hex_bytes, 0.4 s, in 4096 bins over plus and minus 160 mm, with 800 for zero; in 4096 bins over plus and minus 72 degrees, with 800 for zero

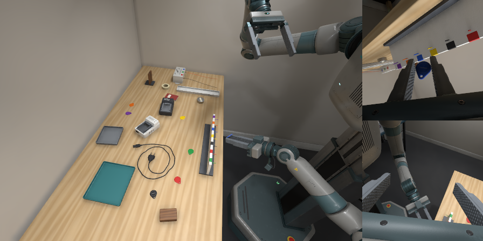R 347 259 620, 18 51 -84, -98 3 -19, 128. L 277 682 569, -69 39 61, -71 -17 -69, 31. Base. Camera 802, 3 70 71, 100 -4 0

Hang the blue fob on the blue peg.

7FE7FF7FD8008008000008535E38AD7E094C417CA6800800800
